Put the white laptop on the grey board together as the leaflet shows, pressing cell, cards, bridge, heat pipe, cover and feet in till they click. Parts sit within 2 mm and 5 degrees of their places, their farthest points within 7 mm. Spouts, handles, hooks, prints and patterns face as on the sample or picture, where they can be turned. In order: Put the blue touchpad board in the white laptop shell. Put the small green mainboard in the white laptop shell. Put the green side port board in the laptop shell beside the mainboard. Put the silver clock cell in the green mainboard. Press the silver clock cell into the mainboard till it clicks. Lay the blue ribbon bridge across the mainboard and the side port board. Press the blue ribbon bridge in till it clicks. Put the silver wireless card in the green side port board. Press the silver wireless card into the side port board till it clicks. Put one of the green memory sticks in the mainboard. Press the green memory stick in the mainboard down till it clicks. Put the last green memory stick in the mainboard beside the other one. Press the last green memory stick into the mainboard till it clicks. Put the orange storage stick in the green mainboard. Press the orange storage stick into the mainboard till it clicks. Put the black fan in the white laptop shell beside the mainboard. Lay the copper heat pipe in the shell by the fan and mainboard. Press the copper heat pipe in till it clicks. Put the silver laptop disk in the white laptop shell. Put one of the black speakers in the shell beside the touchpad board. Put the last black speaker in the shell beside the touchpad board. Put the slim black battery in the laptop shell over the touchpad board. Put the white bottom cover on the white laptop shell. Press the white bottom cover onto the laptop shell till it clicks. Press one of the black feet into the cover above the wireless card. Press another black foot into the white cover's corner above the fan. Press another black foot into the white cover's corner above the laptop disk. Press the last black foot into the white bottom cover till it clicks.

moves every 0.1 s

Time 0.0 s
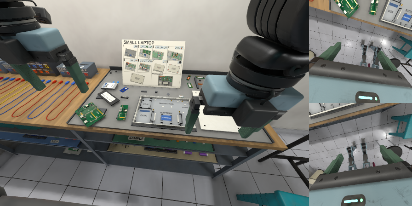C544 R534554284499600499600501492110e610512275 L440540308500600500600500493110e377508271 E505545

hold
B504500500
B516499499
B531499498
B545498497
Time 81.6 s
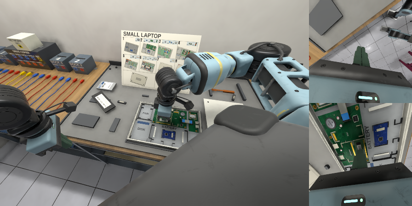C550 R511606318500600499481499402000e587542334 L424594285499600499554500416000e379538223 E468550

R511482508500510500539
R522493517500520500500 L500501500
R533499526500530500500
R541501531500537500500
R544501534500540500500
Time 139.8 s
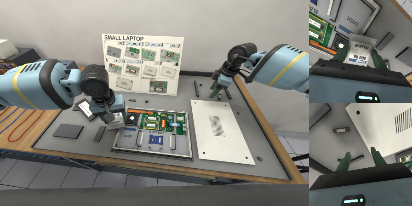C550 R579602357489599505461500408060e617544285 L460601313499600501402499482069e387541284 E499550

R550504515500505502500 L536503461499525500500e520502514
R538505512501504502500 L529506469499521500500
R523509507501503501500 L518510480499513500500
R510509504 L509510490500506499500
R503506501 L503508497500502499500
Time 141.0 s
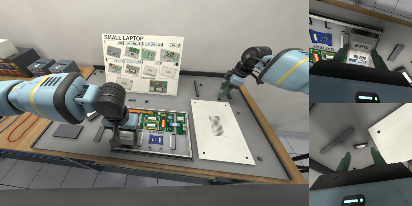C550 R593606362487599506456500410060e619546283 L471606301499600500400499510069e396544290 E499550

hold
hold
hold
L501500499500500498500
L502500498499500496500
L503501497499500493500
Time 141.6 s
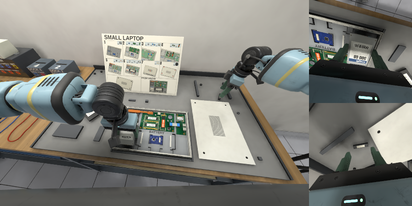C550 R593606362487599506456500410060e619546283 L471606300503600499401503510069e395544289 E499550

L503501496499500492500
L502503497500500494500
L501505499
L501507500
L501508500
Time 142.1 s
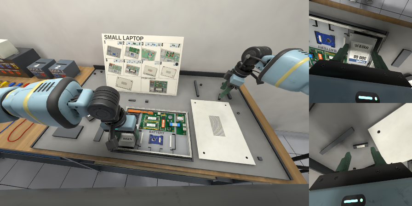C550 R593606362487599506456500410060e619546283 L472608300510600499401510510069e391547287 E499550

L500506500
L500503500
hold
hold
L500500500499500500510
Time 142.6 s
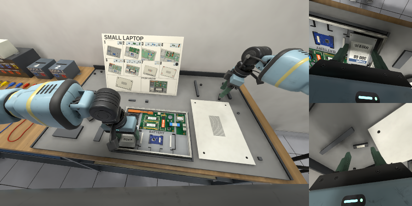C550 R593606362487599506456500410060e619546283 L472610300510599499401510510069e391548287 E499550

L500500500500500500504
L499500500500500501500
L498500500500500503500
L500498500501500507500
L501496500502500515500
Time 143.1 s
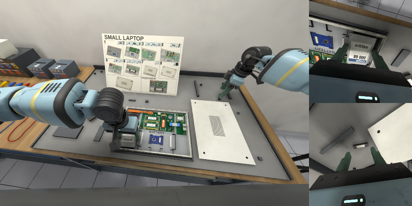C550 R593606362487599506456500410060e619546283 L472609300505600500401505510073e394547288 E499550

L501495500502500520500e537484521
L501495501501500516500
L499497500501500510500
R499500500 L497499499500500505500
L496500500500500502500
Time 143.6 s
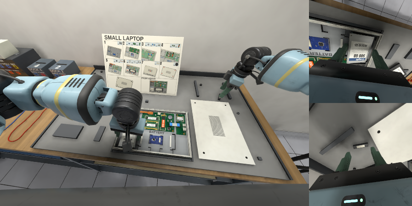C550 R593606362487599506456500410060e619546283 L472608300481598501402481510073e407543295 E499550

L495500501
L494500501
L495500501
hold
L499500500
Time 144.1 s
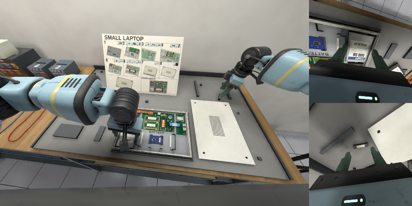C550 R593606362487599506456500410060e619546283 L470608300481598501402481510073e405542295 E499550

hold
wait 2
L502498500
L503493500
L501480502
L496471505501500499500
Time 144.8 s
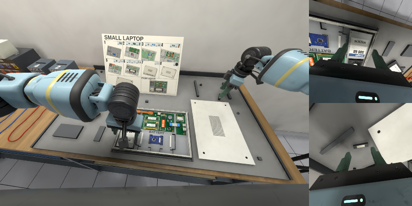C550 R593606362487599506456500410060e619546283 L470602300481598502402481510073e405540295 E499550

L487478514501501498500
L477492525502502496487
L468499538503502494500
L462501545504502493500e465500478
L458501549504503493500
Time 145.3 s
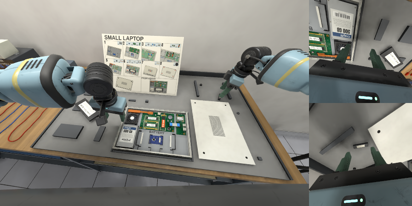C550 R593606362487599506456500410060e619546283 L454598318491599507401490512060e390538287 E499550

L458501549504503493500
L461503545504503494500
L466505539504503495500
L477507527503502496500
L487509515502501498500
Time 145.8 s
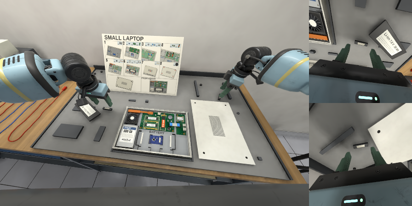C550 R593606362487599506456500410060e619546283 L437600337501599512401499517060e380541278 E499550

L495508506
L499505502
hold
hold
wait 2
L501500500500500499500
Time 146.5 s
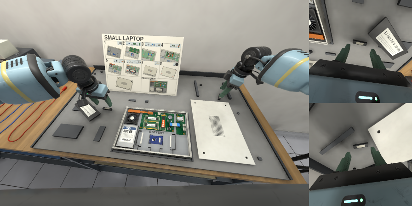C550 R593606362487599506456500410060e619546283 L436602339501599513401499517060e380542278 E499550

L501501501
L502503501
L502505501501501500500
L501510501
L500515500500500500500e501503501
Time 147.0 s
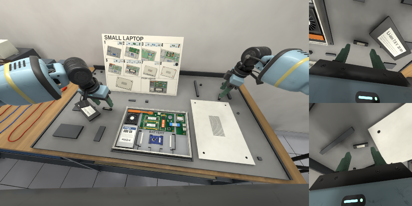C550 R593606362487599506456500410060e619546283 L437605339502599514402500518060e380543278 E499550

L501517500
L501515500
L500510500
L500505500
hold
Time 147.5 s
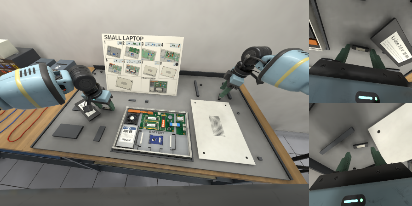C550 R593606362487599506456500410060e619546283 L437611339502599514402500517060e381545279 E499550

hold
hold
L500500500500500500486
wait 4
L500500500500500500496
hold
hold
